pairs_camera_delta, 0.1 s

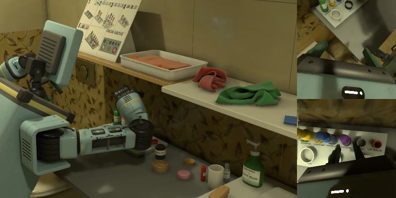R -54 125 2018, 27 68 68, 84 17 -51, 38. L -457 -19 2050, 59 80 8, -28 30 -91, 110. Base. Camera 832, 0 -95 -31

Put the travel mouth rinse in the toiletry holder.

R: position x=+5 y=-3 z=-31 rotation rx=-0.8 ry=+1.1 rz=+0.9 grip=+3 | L: position x=+0 y=+0 z=+0 | base forward=+0 left=+0 turn_left=+0.0
